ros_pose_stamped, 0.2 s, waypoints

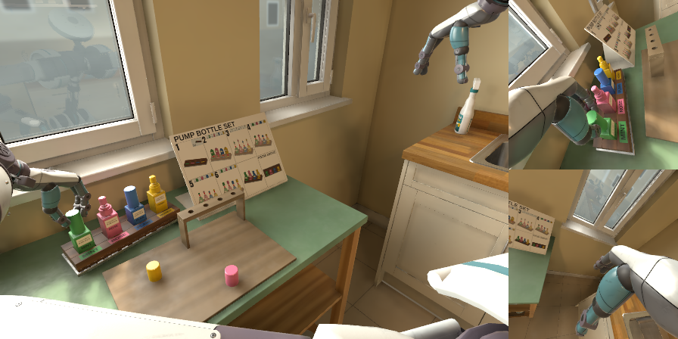R 705 -282 1320, 0 0 -100, 100 0 0, 119, tips 21 -14 152, 30 130 154, 6 130 155. L 759 726 1000, 2 -2 -100, -87 49 -3, 23, tips 21 -35 152, 34 -80 154, 8 -78 154. Base. Camera 36 400 1455, 86 -21 -46, -24 -97 -2
right_pose: {position: {x: 0.7049, y: -0.2819, z: 1.3197}, orientation: {x: -0.707, y: -0.707, z: 0.000, w: 0.000}}
right_gripper: {position: 0.1190}
right_thumb: {thumb_x: 0.0213, thumb_y: -0.0136, thumb_z: 0.1519}
right_index: {index_x: 0.0300, index_y: 0.1296, index_z: 0.1536}
right_middle: {middle_x: 0.0057, middle_y: 0.1303, middle_z: 0.1545}
left_pose: {position: {x: 0.7591, y: 0.7257, z: 1.0002}, orientation: {x: -0.506, y: 0.862, z: -0.013, w: 0.007}}
left_gripper: {position: 0.0233}
left_thumb: {thumb_x: 0.0209, thumb_y: -0.0351, thumb_z: 0.1525}
left_index: {index_x: 0.0338, index_y: -0.0799, index_z: 0.1542}
left_middle: {middle_x: 0.0083, middle_y: -0.0778, middle_z: 0.1538}
base: {forward: 0.0000, left: 0.0000, turn_left: 0.000}

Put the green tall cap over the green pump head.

right_pose: {position: {x: 0.7058, y: -0.2809, z: 1.3199}, orientation: {x: -0.707, y: -0.707, z: 0.001, w: 0.000}}
right_thumb: {thumb_x: 0.0212, thumb_y: -0.0135, thumb_z: 0.1519}
left_pose: {position: {x: 0.7595, y: 0.7266, z: 1.0052}, orientation: {x: -0.506, y: 0.863, z: -0.011, w: 0.004}}
left_gripper: {position: 0.0085}
left_thumb: {thumb_x: 0.0243, thumb_y: -0.0612, thumb_z: 0.1440}
left_index: {index_x: 0.0316, index_y: -0.0663, index_z: 0.1500}
left_middle: {middle_x: 0.0080, middle_y: -0.0664, middle_z: 0.1494}
base: {forward: 0.0001, left: 0.0000, turn_left: 0.000}
